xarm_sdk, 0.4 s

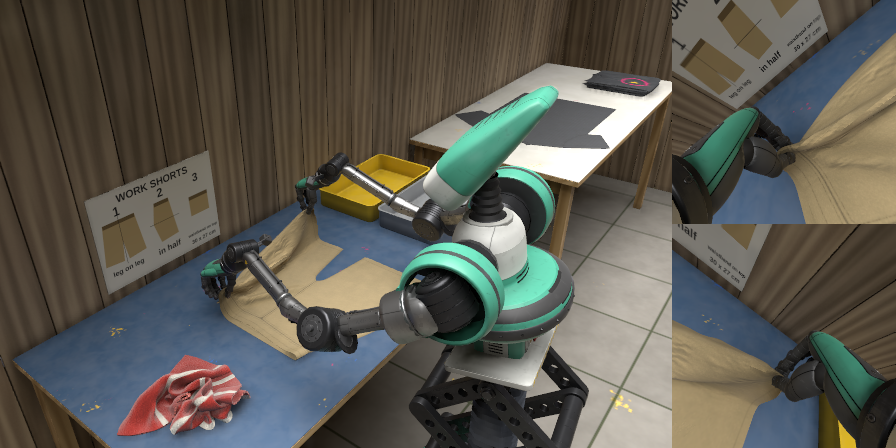R 722 -305 123, 10 -1 -99, 98 -14 10, 0, tips 17 33 124, 21 48 125, 8 47 125, -12 47 122, -28 49 109. L 725 112 62, 8 -1 -100, -99 14 -8, 1, tips 16 -33 124, 21 -48 125, 4 -48 126, -12 -47 122, -27 -49 109. Base. Camera -245 1096 1035, 45 -74 -50, -86 -51 -3
right.set_servo_cartesian([721.9, -305.1, 122.9, 174.2, 0.0, 81.8])
right.set_gripper_position(0)
right.move_thumb(17.4, 33.0, 124.1)
right.move_index(20.9, 47.6, 124.8)
right.move_middle(7.5, 46.8, 124.7)
right.move_ring(-12.4, 47.4, 122.0)
right.move_little(-27.6, 49.1, 109.3)
left.set_servo_cartesian([725.3, 111.8, 61.6, -175.3, -0.1, -97.9])
left.set_gripper_position(5)
left.move_thumb(15.9, -32.5, 124.3)
left.move_index(21.1, -48.5, 125.1)
left.move_middle(4.4, -47.7, 125.7)
left.move_ring(-12.4, -47.0, 122.0)
left.move_little(-27.2, -49.0, 108.7)
base.move(0.0, 0.0, 0.0)

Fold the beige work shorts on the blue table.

right.set_servo_cartesian([722.4, -305.4, 124.4, 174.1, -0.1, 81.8])
right.move_thumb(20.3, 73.0, 103.2)
right.move_index(18.4, 25.6, 113.2)
right.move_middle(4.6, 37.1, 119.3)
right.move_ring(-12.4, 48.2, 122.0)
right.move_little(-27.5, 49.3, 109.3)
left.set_servo_cartesian([725.3, 112.1, 62.0, -175.3, -0.1, -97.9])
left.set_gripper_position(0)
left.move_thumb(20.9, -73.1, 104.0)
left.move_index(18.2, -26.0, 112.6)
left.move_middle(4.8, -36.5, 118.5)
left.move_ring(-12.4, -46.9, 122.0)
left.move_little(-27.1, -49.5, 109.2)
base.move(0.1, 0.0, 0.0)
